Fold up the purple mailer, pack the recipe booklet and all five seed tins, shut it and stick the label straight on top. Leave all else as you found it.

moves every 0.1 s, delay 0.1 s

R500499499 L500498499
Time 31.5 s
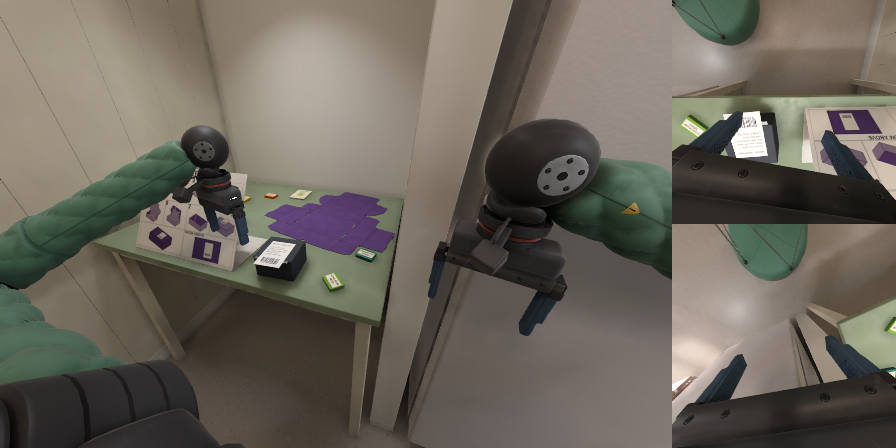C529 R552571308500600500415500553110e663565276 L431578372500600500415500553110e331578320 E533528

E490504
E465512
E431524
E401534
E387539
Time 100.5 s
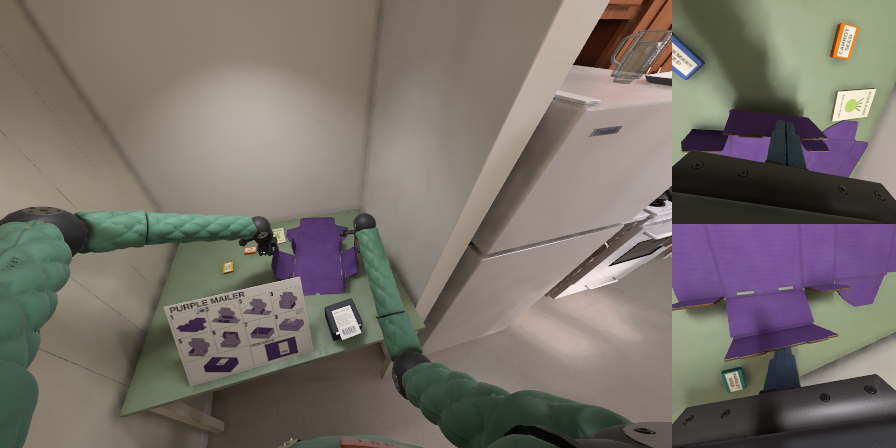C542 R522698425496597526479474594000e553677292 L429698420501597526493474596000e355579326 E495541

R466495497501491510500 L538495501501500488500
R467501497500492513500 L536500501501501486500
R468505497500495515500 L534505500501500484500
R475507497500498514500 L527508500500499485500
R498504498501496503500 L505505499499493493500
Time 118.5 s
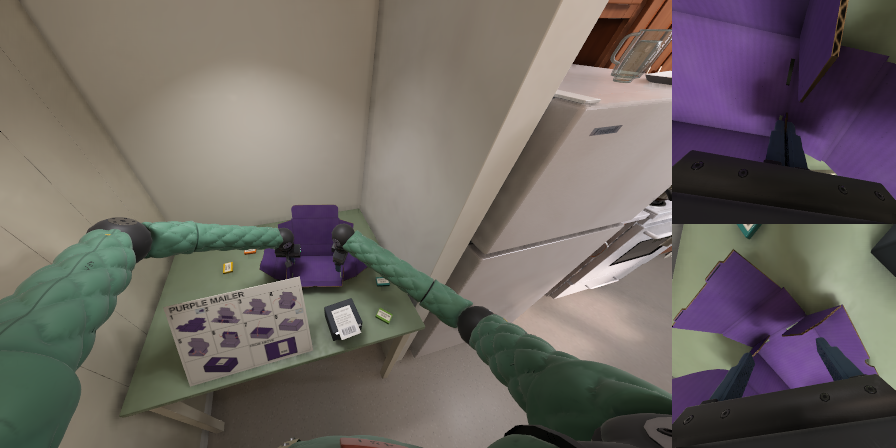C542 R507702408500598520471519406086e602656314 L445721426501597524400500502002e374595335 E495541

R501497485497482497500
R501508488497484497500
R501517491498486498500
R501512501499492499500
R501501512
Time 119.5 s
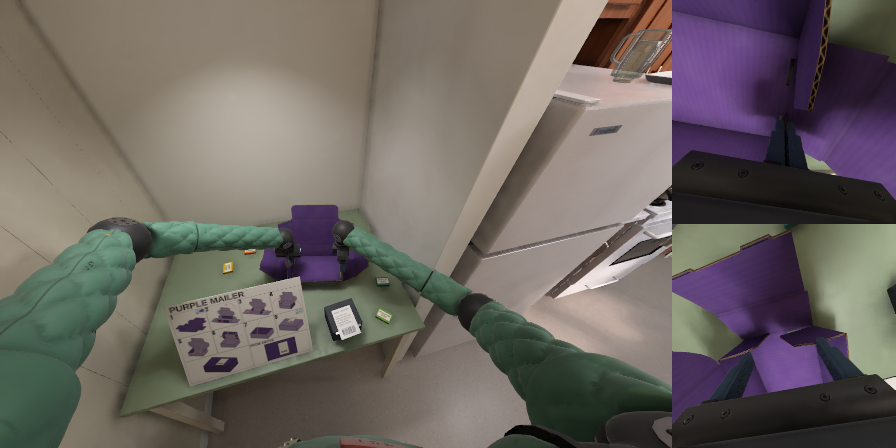C542 R507706415500599512498512401086e600650322 L445721426501597524400500502002e374595335 E495541

R500508518493500500500
R500507509493500500500
R499505501494500501500
hold
R501501497500500500500
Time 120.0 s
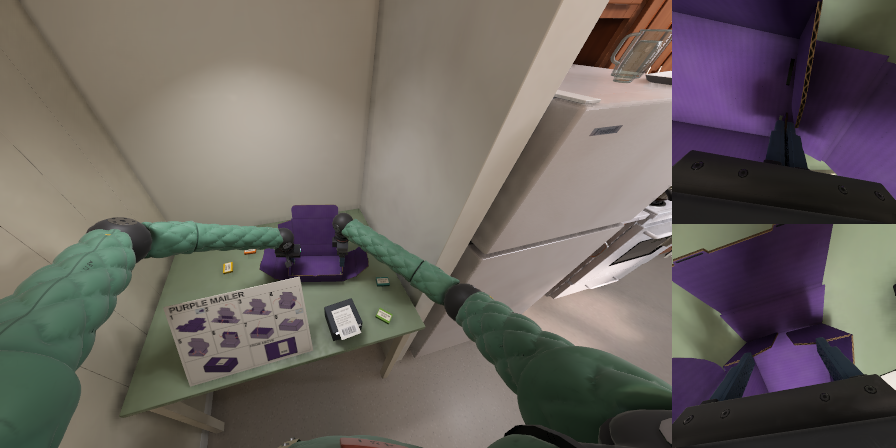C542 R507709420499600500498500400086e593648327 L445721426501597524400500502002e374595335 E495541

hold
hold
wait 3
L501498499500500500500
hold
hold
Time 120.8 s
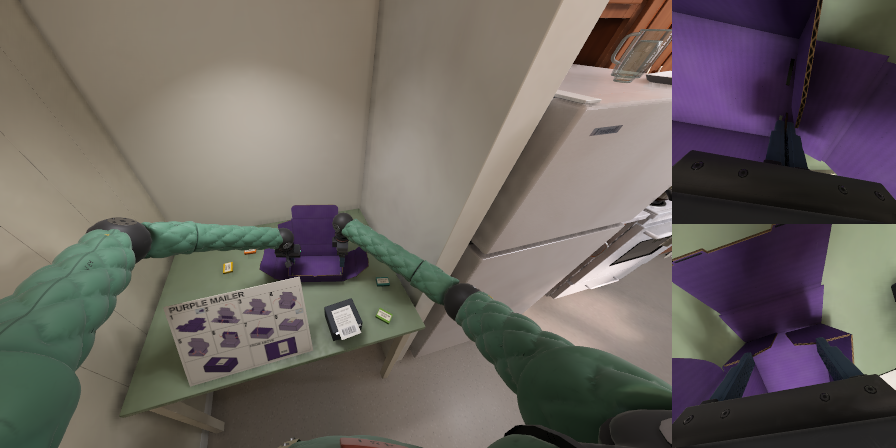C542 R507709420500600500498500400086e593648326 L445721426501597524400500502002e374595335 E495541

hold
L500499499501500500540
L500499499501500500540
L500498499500500500540
L501498499500500500540
L501498499501500500532
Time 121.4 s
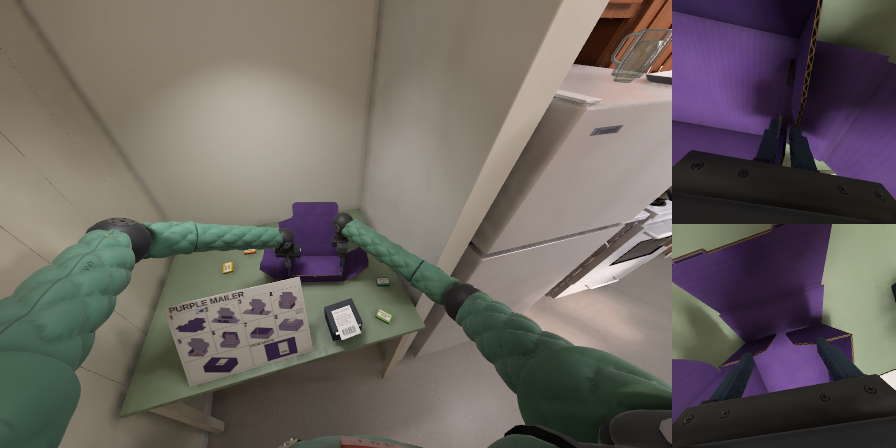C542 R507709420500600500498500400086e593648326 L445721426501597524400501502038e374595335 E495541

hold
hold
hold
hold
L501499496504500501500
L500498492511499501500
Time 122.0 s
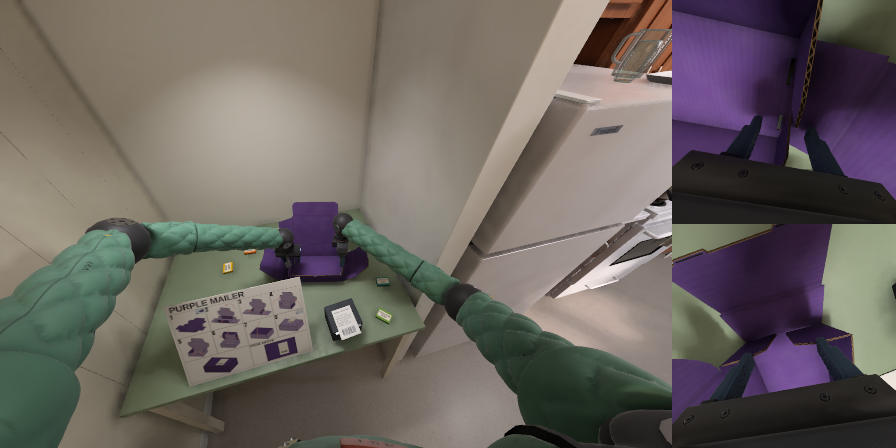C542 R507709420500600500498500400086e593648326 L445721426501597525400500502060e373595334 E495541

L500496490516498501500
L501494490518497500500
L512498493514498499500e502517495
L525506497e520517506
L525507500e524513510
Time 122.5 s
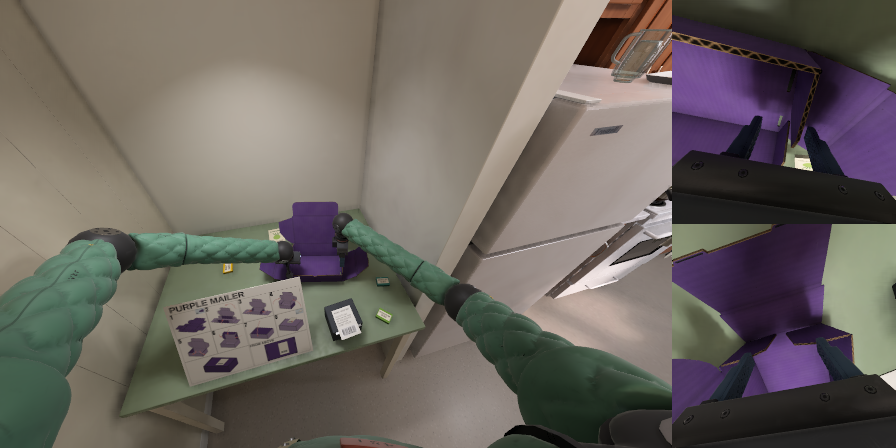C542 R507709420500600500498500400086e594648327 L449720422499588548400500498060e370600330 E495541

L513504500
hold
hold
R500505500500498500474
R499507502500496500500
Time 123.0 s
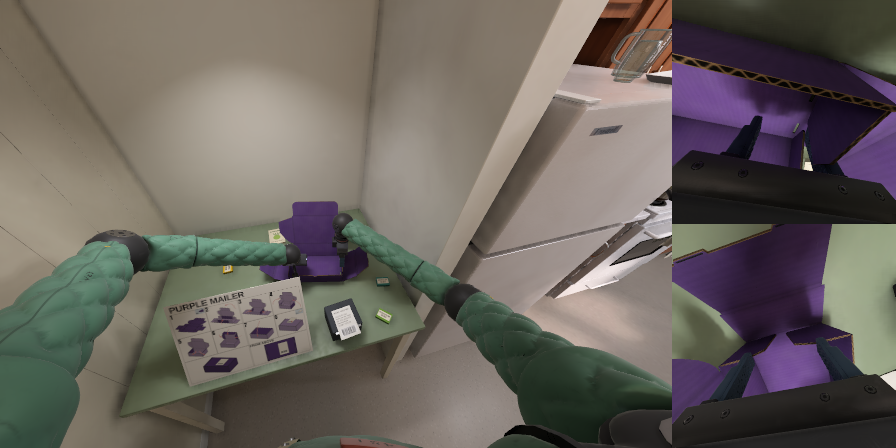C542 R507709420500600501499501400086e593648326 L453722422499588548400500498060e372601331 E495541

R498510502499497500500
R498510501 L501495499
L501477499499500500500
R500510498 L500458500497500500500e493477505
L493451501496500500500e489468505
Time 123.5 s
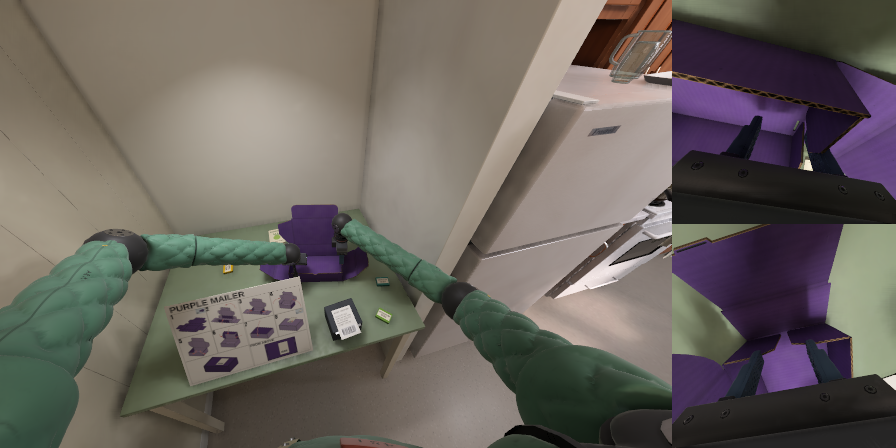C542 R506710422500600501502501400059e591648328 L453716423499588547400500498060e369596332 E495541

L485457499496500500500e486470501
L469473498496500500500e481478494
R500510498 L456489497496500500500e478487488
L448497496497500500500e477491485
L447496496497500500500e478490485
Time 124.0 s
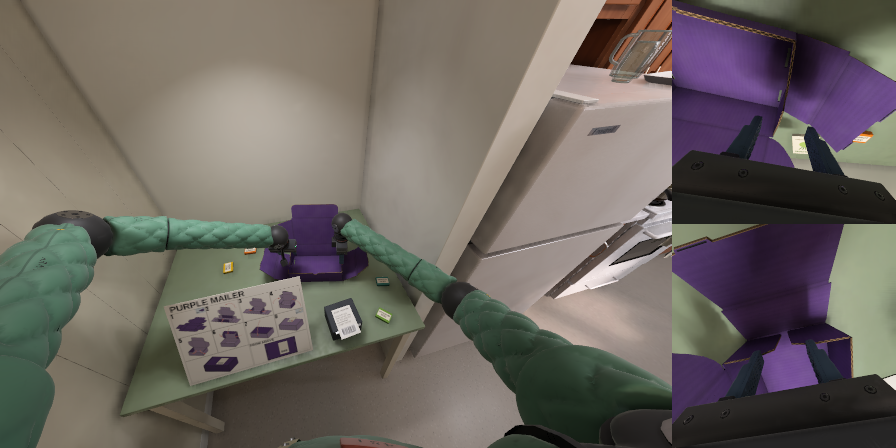C542 R506710423500600501502501400059e591648329 L437701422500591541400500498060e356583327 E495541

L449496496496500500500e480492485
L449497497496500500500e481495484
L450500497498500498500e482496484
L451504498499500496500e483498484
L461516498499500493500
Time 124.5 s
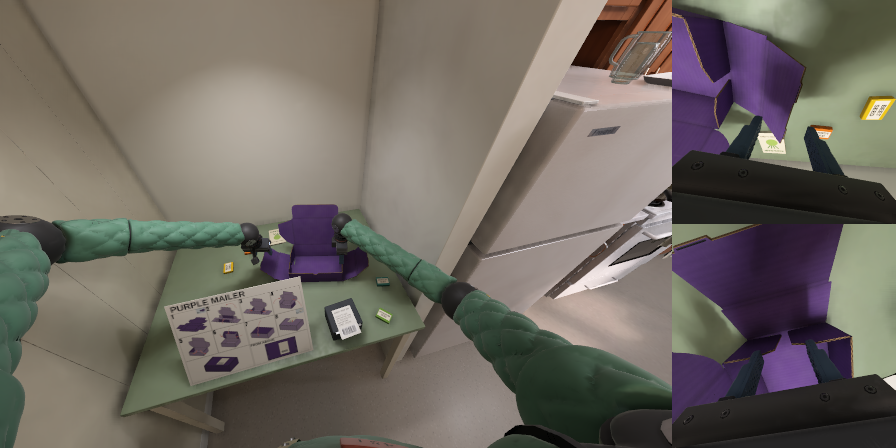C542 R506710423500600501502501400059e592648329 L410701421502593537400503498060e343579316 E495541

L476528499500500490500
L499537499500500489500
L516539499500499490500e517532507
L518523500501500494500e515521508
L508507499501500498500
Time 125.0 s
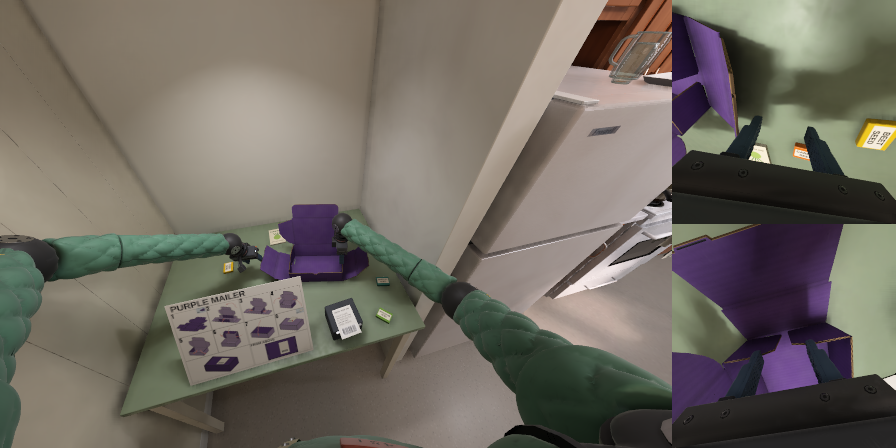C542 R506710423500600501502501400059e593648329 L406718421518592536402520498060e346590314 E495541

hold
hold
R501511497499499500496
R501513497
R502513497498500500500
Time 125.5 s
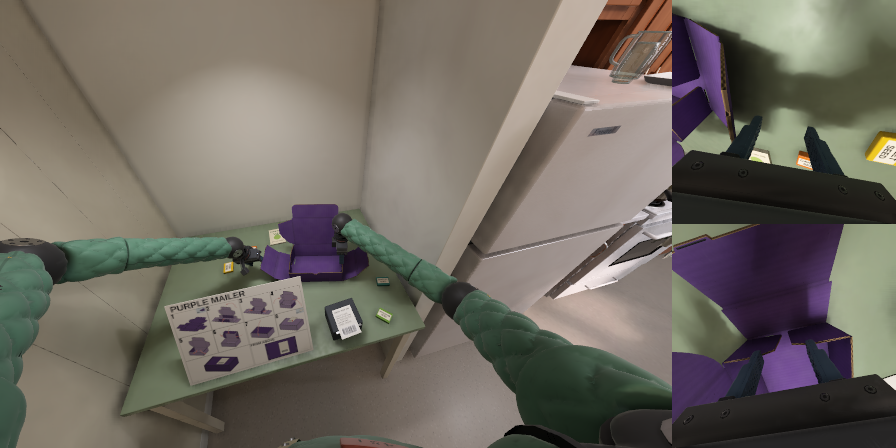C542 R506710423500600502502502400058e592648329 L406718421518591537402521498060e345590314 E495541

hold
hold
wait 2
R502511497499500500492
R502511496
R502510495 L502499499500500500500
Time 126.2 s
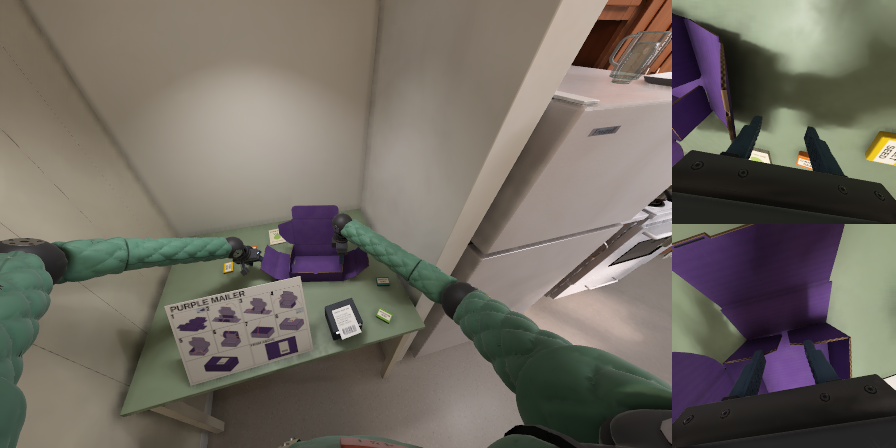C542 R506711423500600501502501400044e592648328 L406718421518591536402521498060e345590314 E495541

R502509494
L501498498
hold
hold
L501498499
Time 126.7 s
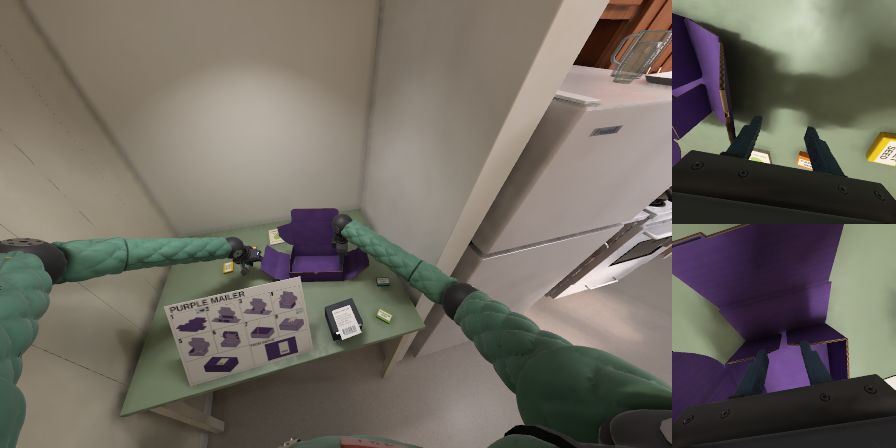C542 R506711422500600501502501400045e593648328 L406718420519591536402521498060e345590313 E495541

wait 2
L517490498
L533481497
L539478497e513496515
L538479499e515496517
L532481500
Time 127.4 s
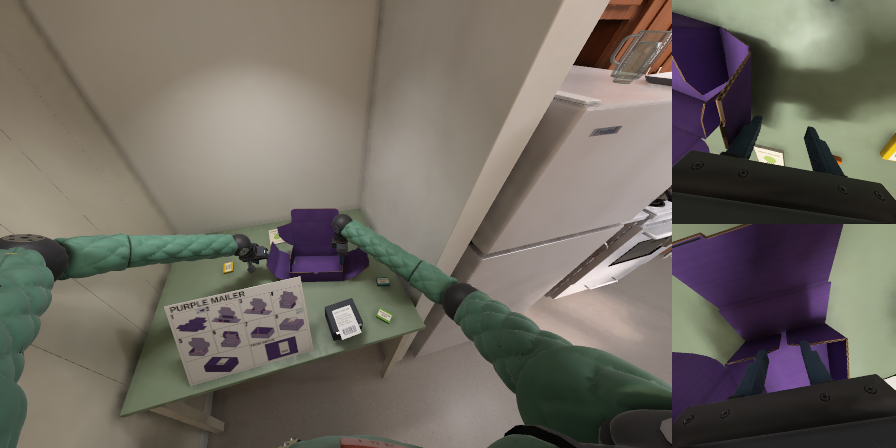C542 R506711422500600501502501400045e593648328 L418711420519591537402521498060e347587317 E495541

L530484499
L529483500
L534480500e515496515
L538483500500500499500e518500516
L540490500500500498500e520505516
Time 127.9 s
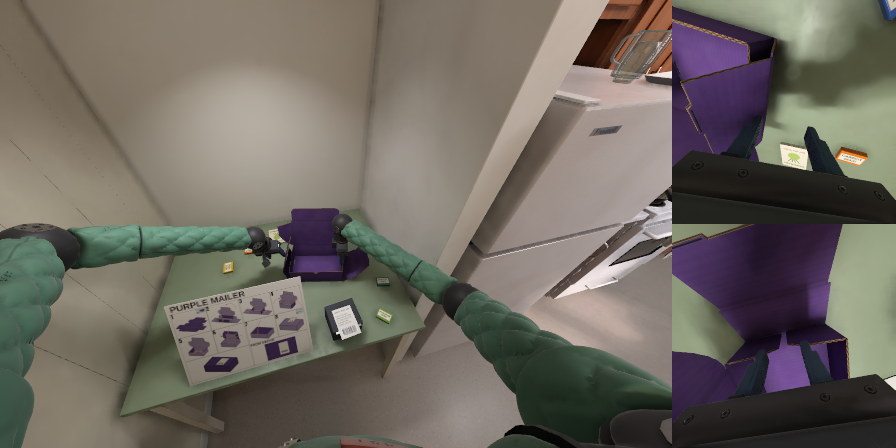C542 R506711422500600501502501400045e592648328 L437702420519591537402521498060e352585322 E495541

L532501499500500497500e519510513
L523508499
L516514499500500500500
L514519499500500501500
L511523499500500504500
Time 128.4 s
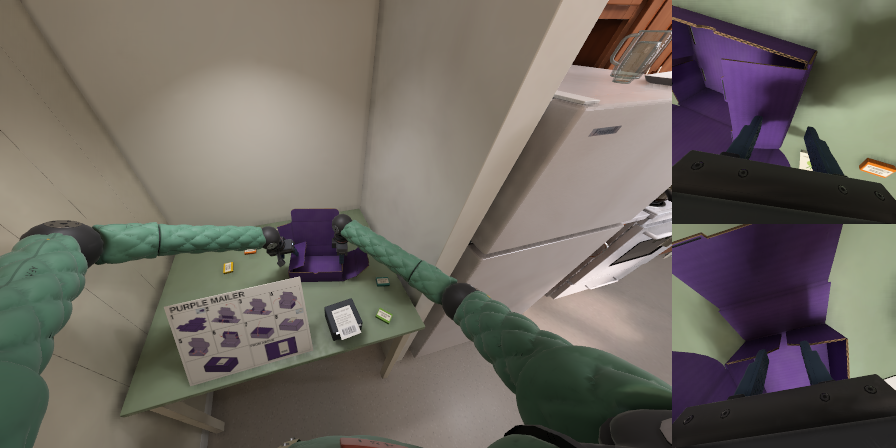C542 R506711422500600501502501400045e592648328 L448706421521591536403523498060e359591326 E495541

L509524499500500507500e526516514
L507522499500500509500e527511516
L503519499500500511500
L497516498500500512500
L493515499500500512500
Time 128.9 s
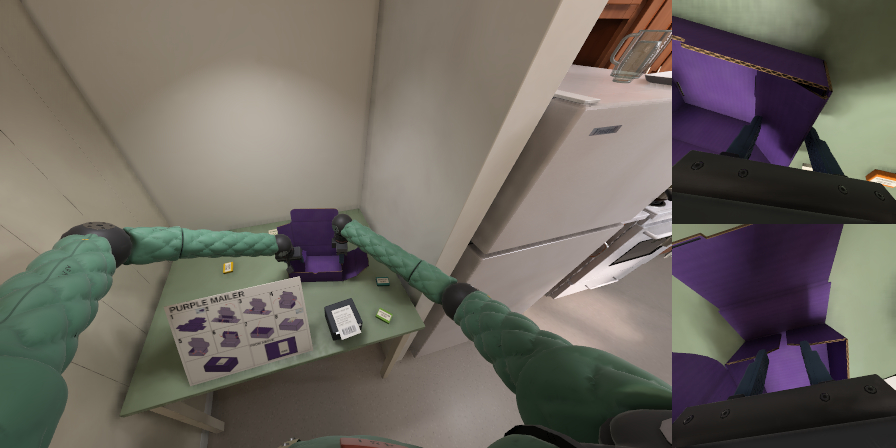C542 R506711422500600501502501400045e592648328 L451717421508593536400509498060e368595332 E495541

L490514499499500508500
L492511498
L492508499
L495505499
L497502499
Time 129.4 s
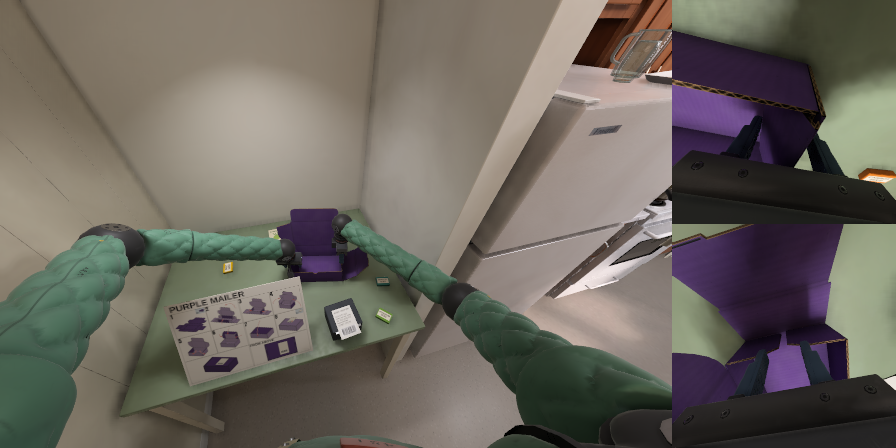C542 R506711422500600501502501400045e592648327 L446724420499594535400500498060e371597332 E495541

hold
hold
hold
L501498500502500500460
L500498500503500500460
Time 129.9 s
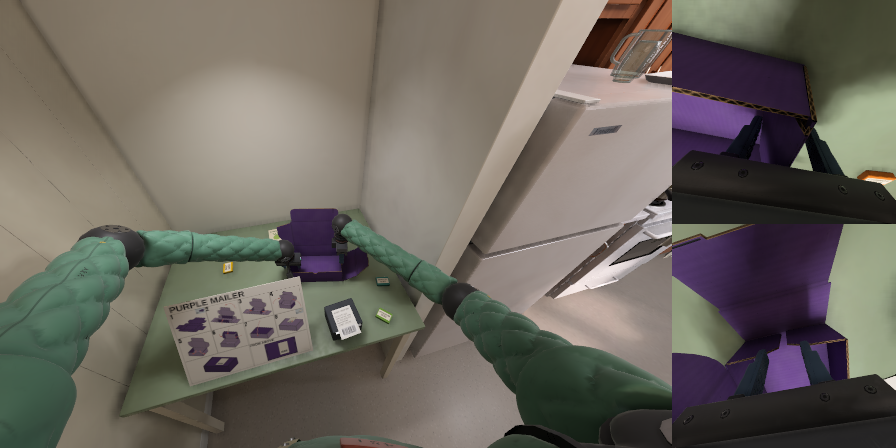C542 R506711422500600501502501400045e592648327 L446724420499593536400500498060e370598332 E495541

L500498500503500501460
L498498501503500501467
L497498501504499501500
L499498501504500500500e505503502
hold
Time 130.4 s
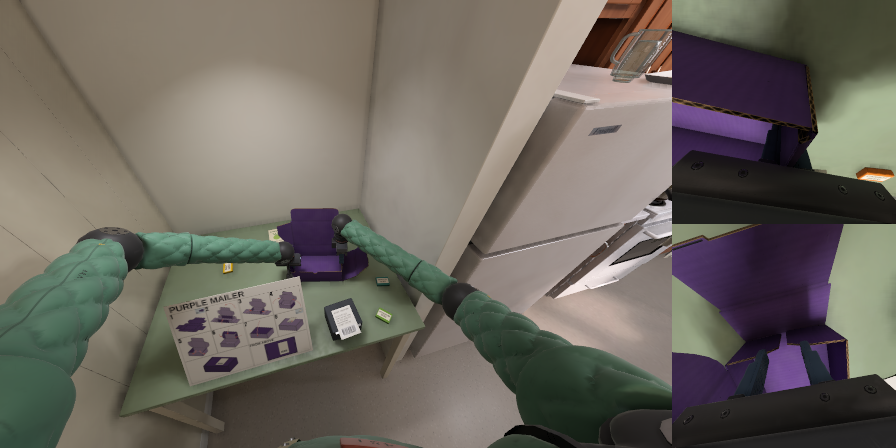C542 R506711422500600501502501400045e592648327 L446724421498592540400499497009e370598331 E495541

hold
L501496500503500499500
hold
hold
hold
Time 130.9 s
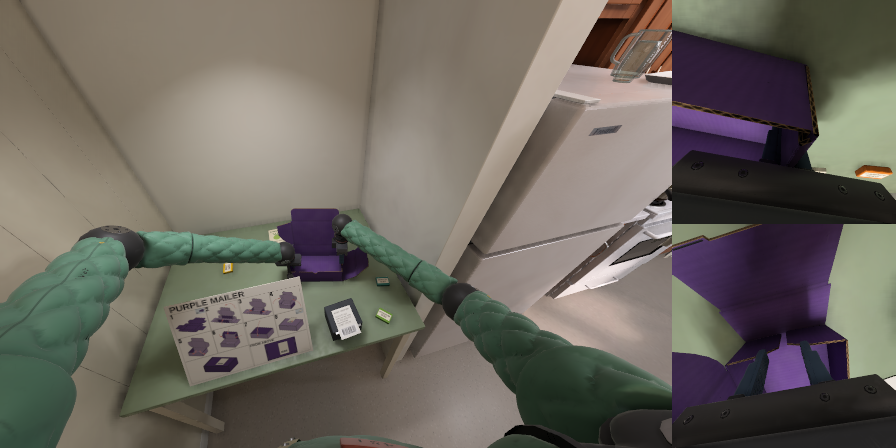C542 R506711422500600501502501400045e592648327 L445724421497592540400498497009e370598332 E495541

hold
L499499500503500501508
L498500500504500503500
L498502500504500505500
L497504500503500506508
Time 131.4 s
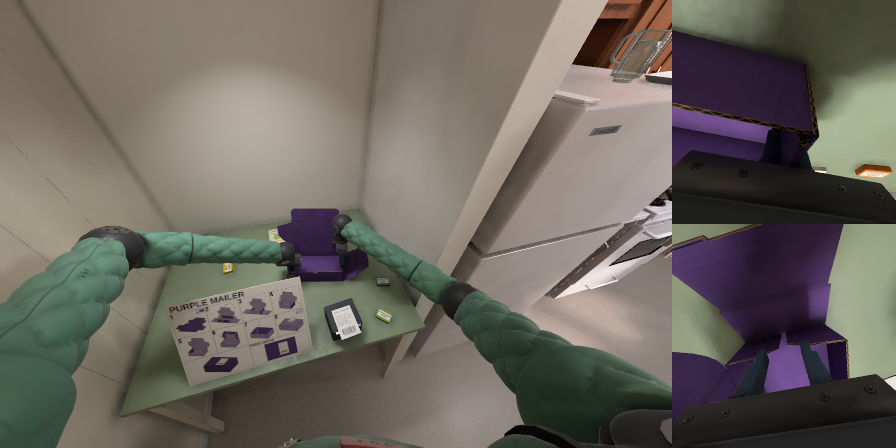C542 R506711422500600501502501400045e592648328 L445724421497591542400497498009e370598332 E495541

L498504500502500506508
L498505500502499505508
L498505500502499504508
L498507500501499503508
L498509500
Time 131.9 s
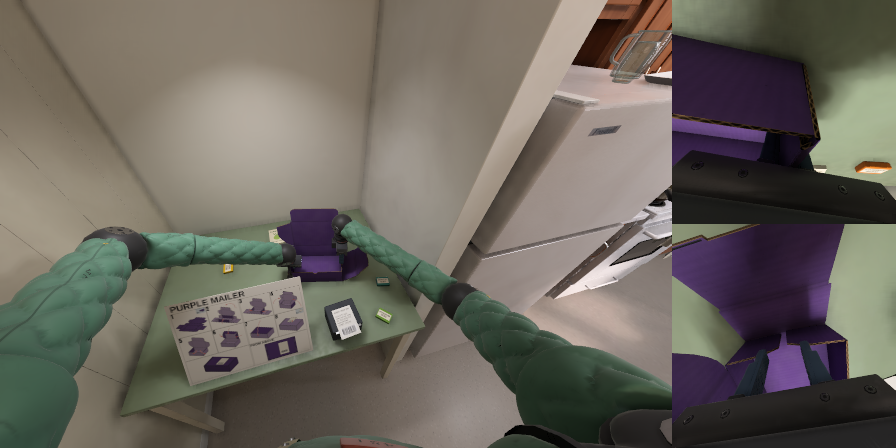C542 R506711422499600501502501400045e591648328 L445725422494590542400495498012e371599333 E495541

L498512500501499504500
L497513500501499506508
L496515500501499509508
L494515499501499511508
L493515499501498512508
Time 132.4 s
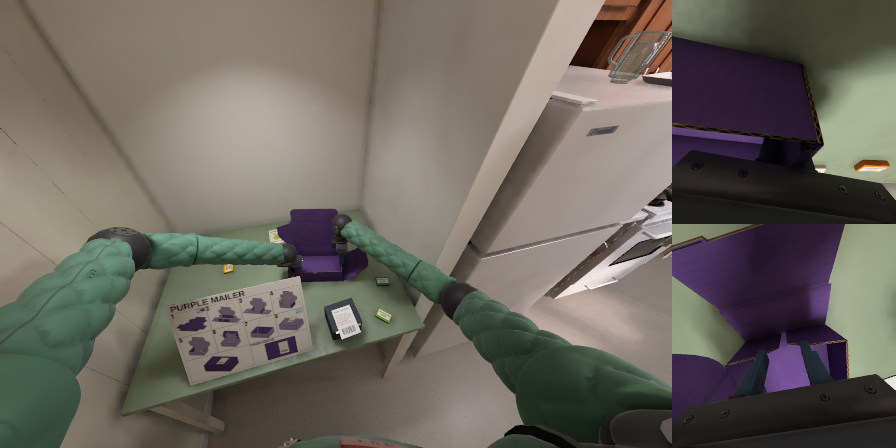C542 R506711423499600501502501400045e591648329 L444726422490590542401490499015e373600334 E495541

L493515499501498511508e523510509
L494515499502498509508e521511508
L495515499502498507508
L495515499502498506508
hold
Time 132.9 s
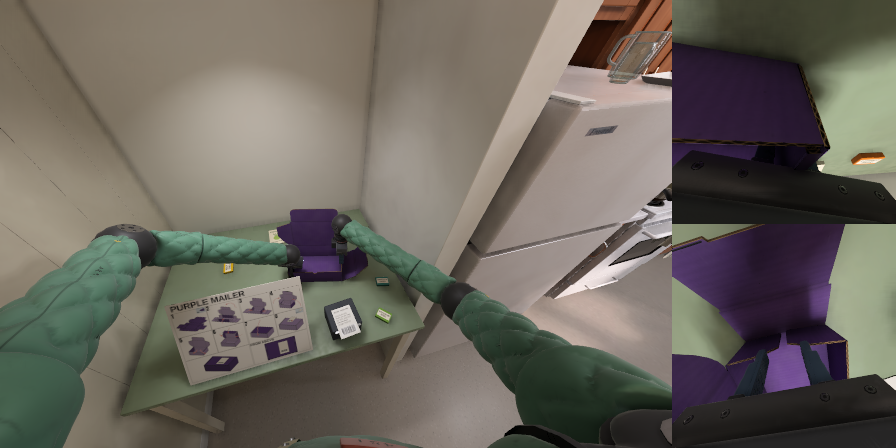C542 R505711423499600501502501400045e590648329 L444726423485590542401484499020e375599336 E495541

L495514499502498505508
hold
L495515499
L495516499
L495517499502498505508
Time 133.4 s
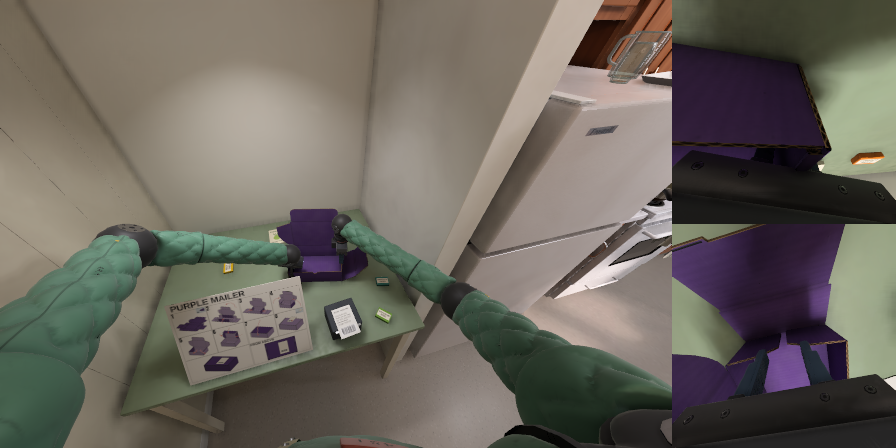C542 R505711423499600501502501400045e590648329 L444726423485590542401484499020e375599336 E495541

hold
hold
R501503494499500500515 L498511499502498498490
R501499493 L500505499502498493500
R500498493 L501500500503499489500
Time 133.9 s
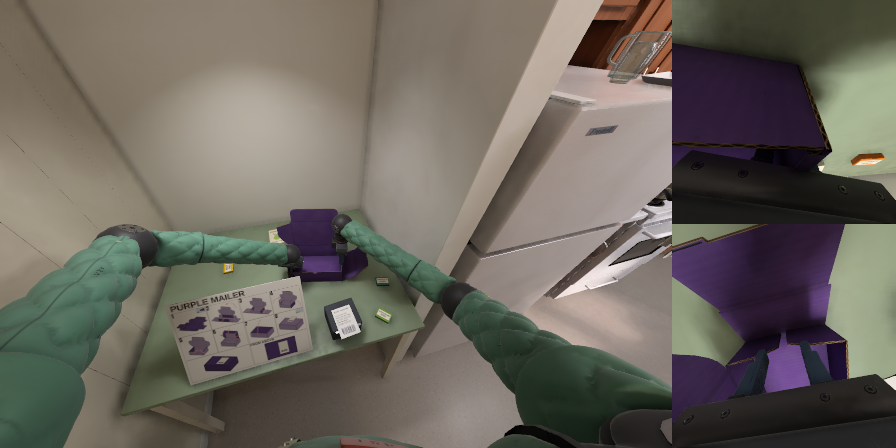C542 R506710422499600500502500400049e591648328 L444726422487591541401487498019e373600334 E495541

R499499495501501500500 L502496500504500489492e489503491
R499493496502507500500 L501495499504500494494
R501488496503514500500 L500496498504500499495
R502485497504518501500 L498497497502500500495
R502485498505518501500 L494498498501500500495
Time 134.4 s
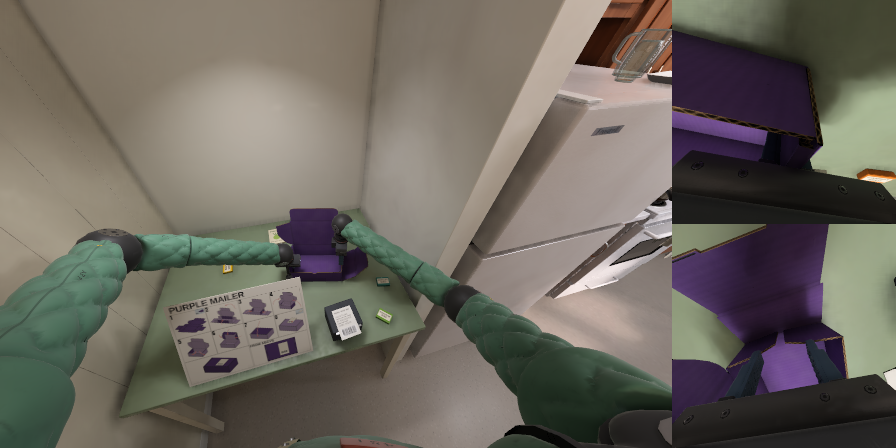C542 R506707419500600503488503401060e594650324 L445725420500590543400501497009e369599329 E495541

R501486499504518501500 L490498500
R501487499504518501500 L487499500
R503489500504517502500 L485500500
R505490500504518502500 L486500500
R507492500504518502500 L490499499
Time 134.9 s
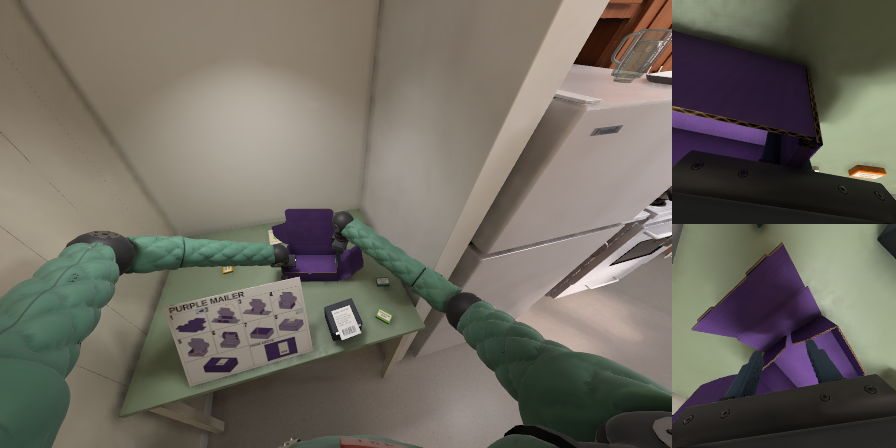C542 R507700420499599511456510411060e594653320 L438726421499590543400501497009e365599327 E495541

R509494500504517502500 L494499499e505502503
R512496500504517503500 L498500499e508503505
R514498501505518503500 L500501500e509504505
R514499501505517503500
R514498501504517504500
